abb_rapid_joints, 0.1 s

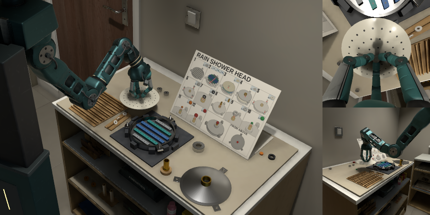R joints 12 27 95 -36 -100 -128, 517 -155 104, 1 0 -100, -22 98 0, 12, tips 0 -14 152, 12 7 152, -12 7 152. Torso joints 678. Base. Camera -820 -784 1171, 74 29 -61, 39 -92 3
MoveAbsJ [11.6,27.4,94.8,-36.5,-100.4,-127.8], vmax, fine, tool0;
g_MoveTo 11.6;
Set_thumb [0.0,-14.3,152.3];
Set_index [11.9,6.9,152.2];
Set_middle [-12.3,7.1,152.3];
Set_torso [677.8];
Set_base [0.0,0.0,0.0];

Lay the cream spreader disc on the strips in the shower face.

MoveAbsJ [16.7,24.9,99.1,-38.5,-104.0,-126.9], vmax, fine, tool0;
g_MoveTo 0.0;
Set_thumb [0.0,1.8,143.9];
Set_index [-7.3,-4.7,139.0];
Set_middle [7.3,-4.7,139.0];
